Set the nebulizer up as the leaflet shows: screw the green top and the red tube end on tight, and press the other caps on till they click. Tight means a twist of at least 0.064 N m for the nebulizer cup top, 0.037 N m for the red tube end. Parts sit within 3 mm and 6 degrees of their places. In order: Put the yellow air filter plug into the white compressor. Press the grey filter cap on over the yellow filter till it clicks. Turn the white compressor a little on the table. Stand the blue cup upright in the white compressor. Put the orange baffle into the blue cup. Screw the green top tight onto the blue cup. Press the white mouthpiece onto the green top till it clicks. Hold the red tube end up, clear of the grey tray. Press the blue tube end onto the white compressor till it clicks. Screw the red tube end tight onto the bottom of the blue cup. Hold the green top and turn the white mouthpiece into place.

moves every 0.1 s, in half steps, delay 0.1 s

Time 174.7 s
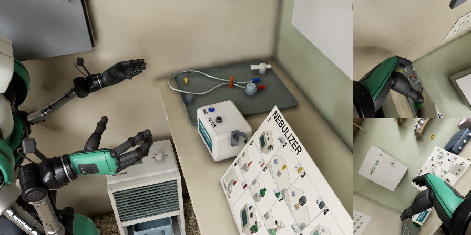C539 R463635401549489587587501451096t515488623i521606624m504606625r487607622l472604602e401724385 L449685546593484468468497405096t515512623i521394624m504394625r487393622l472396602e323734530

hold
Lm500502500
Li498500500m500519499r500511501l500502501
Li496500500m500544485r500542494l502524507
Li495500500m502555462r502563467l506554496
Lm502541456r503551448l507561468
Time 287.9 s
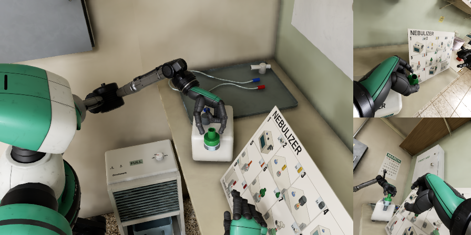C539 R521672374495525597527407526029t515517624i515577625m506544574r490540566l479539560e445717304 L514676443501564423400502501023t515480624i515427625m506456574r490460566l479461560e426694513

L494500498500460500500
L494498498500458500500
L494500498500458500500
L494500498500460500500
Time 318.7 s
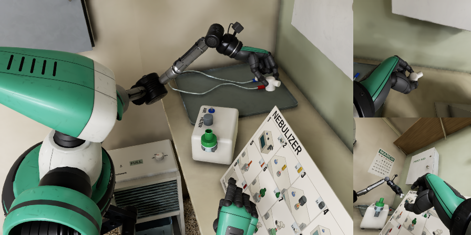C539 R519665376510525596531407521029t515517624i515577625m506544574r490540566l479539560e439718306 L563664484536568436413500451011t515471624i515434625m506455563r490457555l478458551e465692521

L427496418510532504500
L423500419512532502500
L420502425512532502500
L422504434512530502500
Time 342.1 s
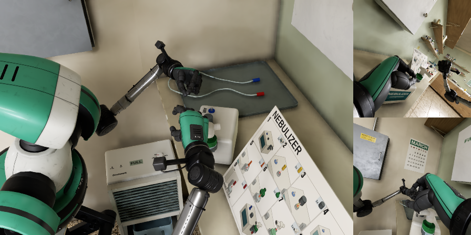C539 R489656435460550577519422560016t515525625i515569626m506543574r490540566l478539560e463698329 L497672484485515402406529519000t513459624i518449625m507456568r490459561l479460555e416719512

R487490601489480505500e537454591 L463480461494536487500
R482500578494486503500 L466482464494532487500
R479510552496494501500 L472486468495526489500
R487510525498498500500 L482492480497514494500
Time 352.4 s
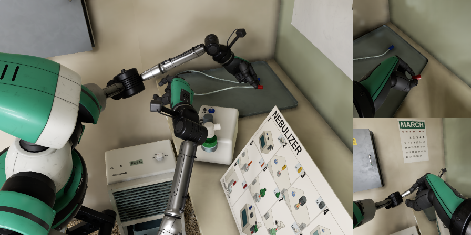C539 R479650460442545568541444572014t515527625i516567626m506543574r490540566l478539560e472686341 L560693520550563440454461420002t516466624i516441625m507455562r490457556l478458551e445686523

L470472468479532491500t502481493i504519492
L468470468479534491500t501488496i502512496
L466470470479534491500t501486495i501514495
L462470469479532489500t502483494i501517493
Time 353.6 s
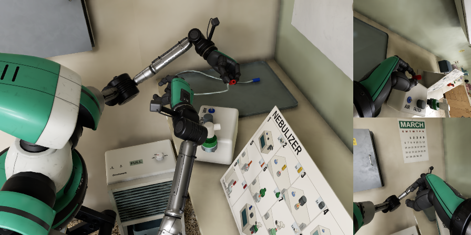C539 R479650460442545568541444572014t515527625i516567626m506543574r490540566l478539560e472686341 L535673499501520402410457490001t516465624i518442626m507455562r490457556l478458551e439694524

L441474472478530483500
L439474474478530481500t504478492i502522490
L434478476478528479500
L431478475480528479500
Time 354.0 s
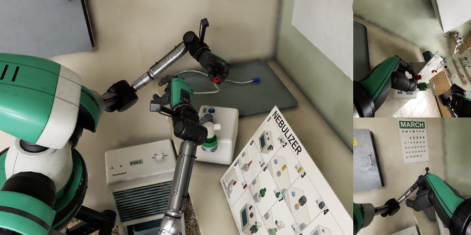C539 R479650460442545568541444572014t515527625i516567626m506543574r490540566l478539560e472686341 L520666493480505402406471518002t517465624i517442625m507455562r490457556l478458551e437700521

L429480475480528479500
L427480475478528479500t500478491
L422482476478528479500
L418484476481528477500
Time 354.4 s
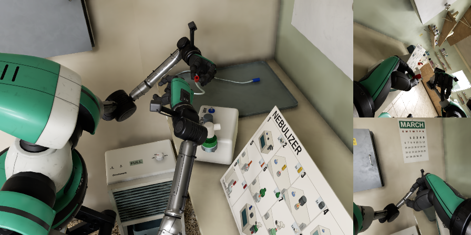C539 R479650460442545568541444572014t515527625i516567626m506543574r490540566l478539560e472686341 L505662488462496408408490539001t519465625i516442625m507455562r490457556l478458551e434708517

L415486473479526477500
L417488472481526477500
L428492461484520482500
L444494451489514489500t498479492
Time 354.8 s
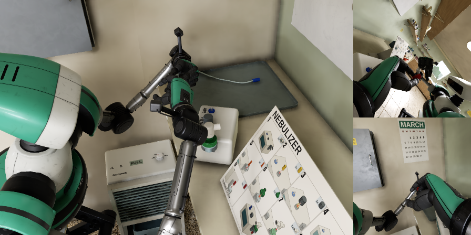C539 R479650460442545568541444572014t515527625i516567626m506543574r490540566l478539560e472686341 L489659484447491416415508553001t519465624i516442625m507455562r490457556l478458551e431717510

L463498445495508495500
L476502449t498486495i503515494
L488502468t497491497i502510496
L496500487
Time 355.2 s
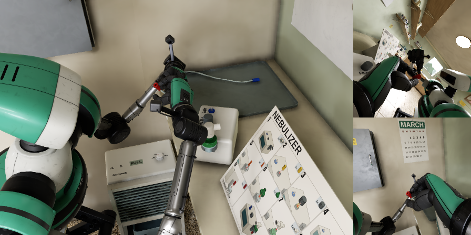C539 R479650460442545568541444572014t515527625i516567626m506543574r490540566l478539560e472686341 L478658474439490422421518559002t518465625i516442625m507455562r490457556l478458551e427723504

hold
Lt500490497
hold
hold
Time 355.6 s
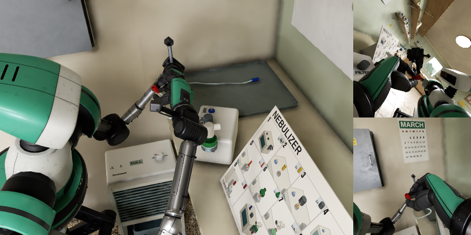C539 R479650460442545568541444572014t515527625i516567626m506543574r490540566l478539560e472686341 L477659472439490422421518559003t516466625i516442625m507455562r490457556l478458551e427724503

hold
hold
hold
R500500502500502500500
R496506516500508502500e501490492
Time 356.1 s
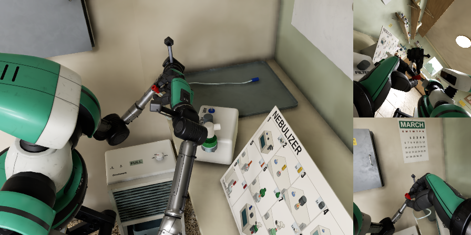C539 R479650460442545568541444572014t515527625i516567626m506543574r490540566l478539560e472686341 L477659472439490422421518559003t516467625i516442625m507455562r490457556l478458551e427724503

R490514529500514502500 Lt502489497
R488518533500514502500
R490520529500510502500
R493518523
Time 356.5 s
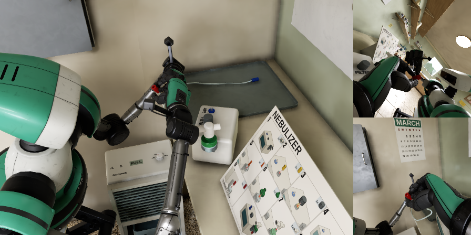C539 R478653466447544572547445569014t515527625i516567626m506543574r490540566l478539560e472684340 L477659472439490422421518559003t517467625i516443625m507455562r490457556l478458551e427724503

R494516519500502500500
R497510512
hold
hold
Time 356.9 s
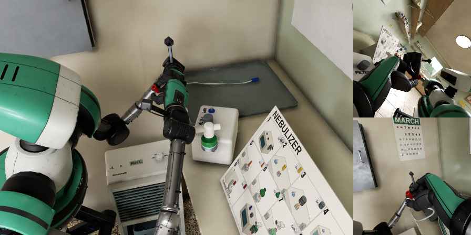C539 R477656469448544573548445568014t515527625i516567626m506543574r490540566l478539560e472684342 L477659472439490422421518559003t517467625i516443625m507455562r490457556l478458551e427724503

Rt500504500i500496500
Rt500506500i500494500
Rt500506500i500494500
Rt500506500i500493500
Rt500506500i501493500
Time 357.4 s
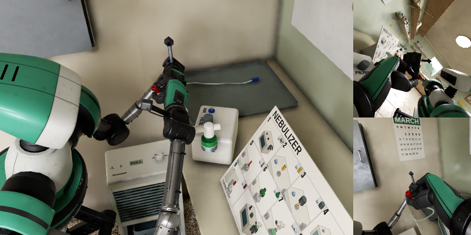C539 R477656469448544573549445568006t515532625i516562626m506543574r490540566l478539560e472684342 L477659472439490422421518559003t517467625i516443625m507455562r490457556l478458551e427724503

Rt500506499i500498499
Rt500508497i501490497m500500499r500500499l501500499
Rt502516494i503483493m500500497r500500497l501500497
Rt502522491i504476490
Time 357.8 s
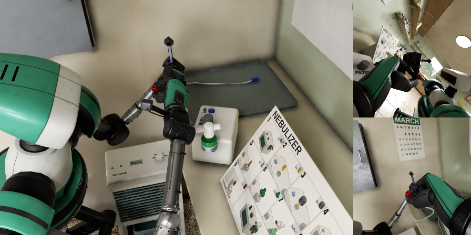C539 R477656469448544573549445568002t515535625i515560626m506544574r490540565l479539559e472684342 L477659472439490422421518559003t517467625i516443625m507455562r490457556l478458551e427724503

Rm500500497r500500497l501500497
Rm500500497r500500497l501500497
Rt505522491m500500497 Lt499486495i501510496
Rt507523491i493481491m500500497r500500497l500500498 Lt499483494i501513495
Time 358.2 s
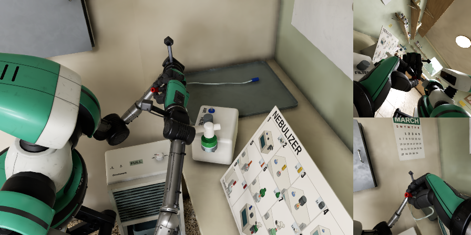C539 R477657469448544573549445568000t512535624i527555625m506544569r490540561l479539555e472684342 L477658472439490422421518559003t517467625i517443625m507455562r490457556l478458551e427724503

Rt509522491m500500497r500500497l500500498 Lt499481493i502515494
Rt510522491i494480490m500500497 Lt500479493i503517494
R498496500 Lt500477491i503519492
R498494500t510523491i497480491m500500497r500501498l500501499 Lt501476491i504520492
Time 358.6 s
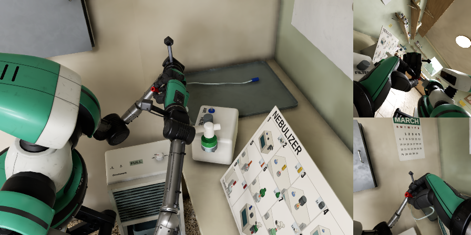C539 R477656469448544573549445568000t513535624i522556625m506544566r490540559l479539553e472684342 L477658472439490422421518559002t517466625i516443625m507455562r490457556l478458551e427724503

Rt510524491i501481492m500501498 Lt500480493i503518493
Lt500482494i503516494
Ri497480491m500501499r499501499l500501499 Lt500479493i503518493
Ri503482493 Lt500482494i503516494
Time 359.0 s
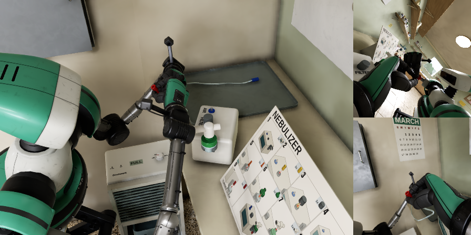C539 R477656469448544573548445568002t517534625i516557625m506544563r491541557l479540552e472684342 L477658472439490422421518559001t517465624i516443625m507455562r490457556l478458551e427724503

Rt500524491r499502499l500501499 Lt500491497i501506498m500500501l500500501
R500502502 Lt499496499i500501500m500501503r500501502l501501502
Rt496522491i504481492 Lt499495498i500503499m500501504r500501503l501501503
Lt498500501i499498502m499501511r500503510l501502508
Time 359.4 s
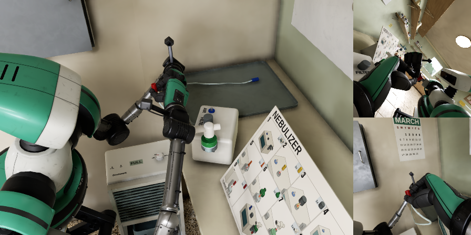C539 R477655469448544573548445568001t524535624i516557626m506545563r490542556l478541551e472684342 L477659472439490422421518559000t517460623i517449624m507455563r490457557l478459552e427724503

Rt495522492 Lt499498501i500500502
Rt494522492i500479491 Lt498502501i500501501l500501505
Lt499491497i501508497m500500501r500499500l500500501
Lt498489497i501509497m500500497r500500497l500500498
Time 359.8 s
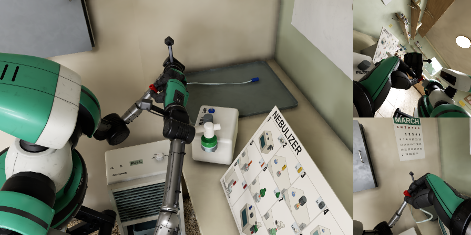C539 R477656469448544573548445568003t521532625i525555625m506545563r490543556l478541551e472684342 L477658473439490422421518559000t518463625i517448626m506456574r490460566l479461559e427724503

Rt501527490i493483491 Li501506498r500500497
Rt505528490 Lt497489497m500500497r500500497l500500498
Rt507528490i495486493 Li501506498
Ri500487495 Lt499490496i501507497r500499499l501500499
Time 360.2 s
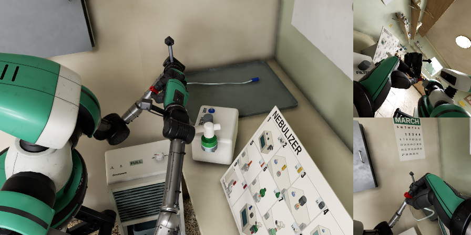C539 R477656469447544573548445568004t518530626i518553624m506545563r490543556l478541551e472684342 L478659473439490422421518559000t516460625i517450625m506456571r490460563l478461557e427724503

Li501508497m500500499r500499499l501499499
Rt501527490i497484493 Lt499491497i501506498
hold
Rt498524491i503483493
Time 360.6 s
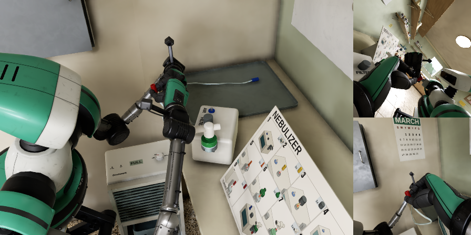C539 R477655469448544573548445568002t523534625i516556626m506545563r490543556l478541551e472684342 L478659472439490422421518559000t516460624i517449625m506456570r490459562l479460556e427724503

hold
hold
Rt496524490i502483492
hold
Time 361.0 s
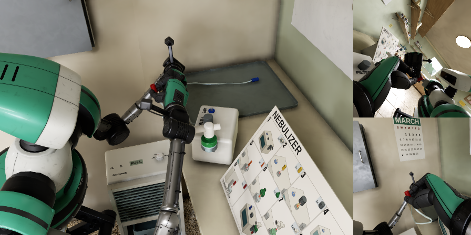C539 R477655469448544573548445568002t523533625i517556626m506545563r490543556l478541551e472684342 L478659472439490422421518559000t516460625i517450625m506456569r490459562l479460556e427724503

Lt500493498i501505498m500500501r500500501
Lt499498499i500499500m500500502r500500502l500500501
Rt495523491 Lt499505500i499492500m500500504l500500502
Lt499507500i499490500m500500504r500500502
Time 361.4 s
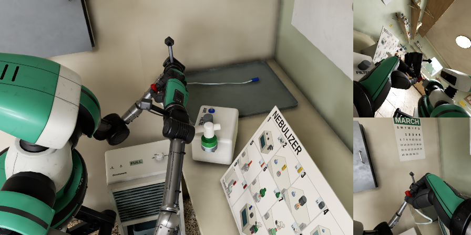C539 R477655469448544573548445568002t522534624i516557625m506545563r490543556l478541551e472684342 L478659472439490422421518559000t516461624i517448626m506457571r490459563l479460557e427724503

Lt499508500r500500502l500500502
Lt499507500
Lt499506500l500501501
Lt498506501r500501501
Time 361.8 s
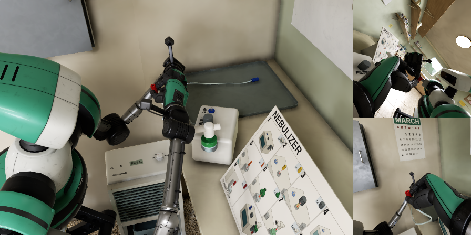C539 R476656469447544573548445568002t519534624i516557625m506545563r490543556l478541551e472684342 L478659472439490422421518559003t516466623i516439625m506456574r490459565l479460559e427724503

Rt497523491i504481492
hold
Lt500499500
Rt504521492i499479491 Lt500497500
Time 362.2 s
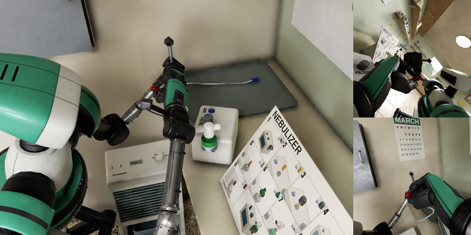C539 R477656469448544573548445568000t512537624i522557626m506545563r490543556l478541551e472684342 L477659472439490422421518559009t514471625i516439625m506456574r490460566l478461559e427724503

Rt507520493 Lt501496500l501500501
L500500500t501496500
Rt509520492
Lt501496499
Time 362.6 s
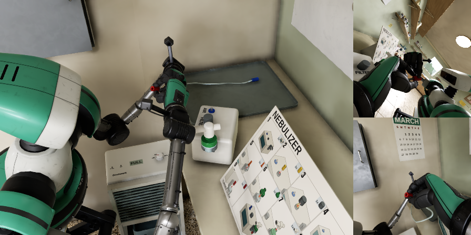C539 R477656469448544573549445568000t512537624i524556626m506545563r490543556l478541551e472684342 L477659472439490422421518559007t515470625i516439625m506456574r490460566l479461560e427724503

Rt509521492i496479490 Lt500496499
Rt510518493i496481491 Lt500495499
Rt510516494i496482492
Rt509516494i497484493 Ll500501500
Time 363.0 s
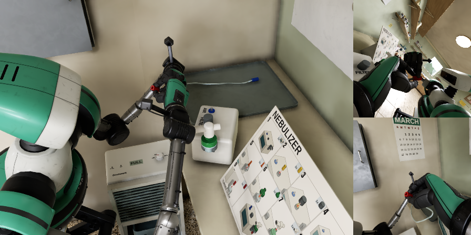C539 R477656469448544573549445568000t515536624i521557626m506545563r490543556l478541551e472684342 L477659472439490422421518559006t515469625i516439625m506456574r490460566l479461560e427724503

Rt507515494i499485494 Lt501495499
Rt503515495i502488496
Rt501514495 Ll500499500
Rt500513496i502488496 Lt501495498l500499500
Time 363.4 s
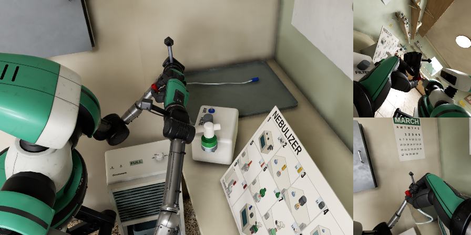C539 R477656469448544573549445568001t520536624i516558626m506545563r490543556l478541551e472684342 L477659472439490422421518559005t515468625i516439625m506456574r490460566l479462560e427724503

Rt499513496
hold
Lt501495499
hold
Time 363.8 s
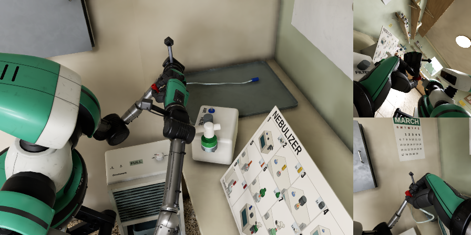C539 R477656469448544573549445568001t519536624i516559626m506545563r490543556l478541551e472684342 L477659472439490422421518559005t515468624i516439625m506456574r490460566l479461560e427724503

Lt501497499i499498500
Lt501502499i499493500
Lt501503499
Lt502504499
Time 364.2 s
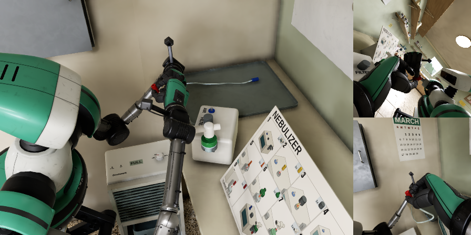C539 R477656469448544573548445568001t518535624i516558626m506545563r490543556l478541551e472684342 L477659472439490422421518559008t515470624i515436625m506456574r490460566l479461560e427724503

Rt500513496 Lt501503500
hold
Lt499502501
Lt499501501
